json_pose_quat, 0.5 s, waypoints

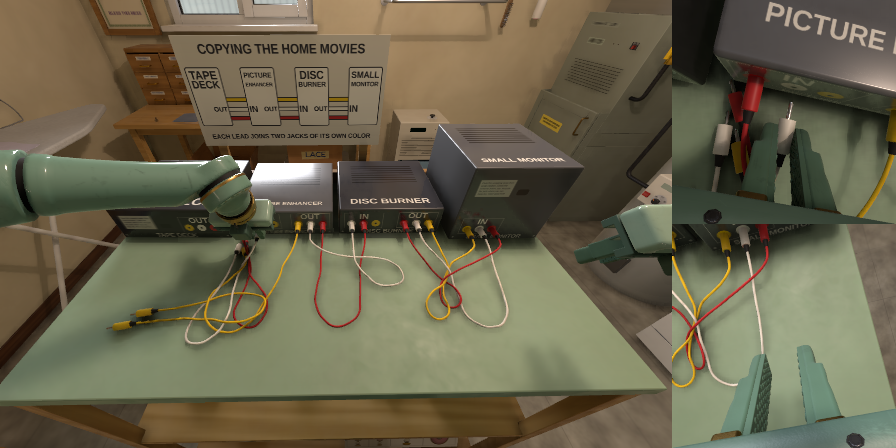R 427 -378 174, 45 -1 -89, 0 -100 1, 22. L 604 181 48, 42 1 -91, 2 -100 -1, 12. Base. Head 0 41. Camera 179 0 452, 75 0 -66, 0 -100 0
{"right": {"position": [0.427, -0.378, 0.174], "rotation": [0.006, 0.973, 0.002, 0.229], "gripper": 0.022}, "left": {"position": [0.604, 0.181, 0.048], "rotation": [0.005, -0.976, -0.008, -0.218], "gripper": 0.012}, "base": [0.000, 0.000, 0.000], "head": [0.000, 0.722]}

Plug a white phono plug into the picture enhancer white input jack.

{"left": {"position": [0.610, 0.181, 0.048], "rotation": [0.005, -0.976, -0.009, -0.218], "gripper": 0.000}}
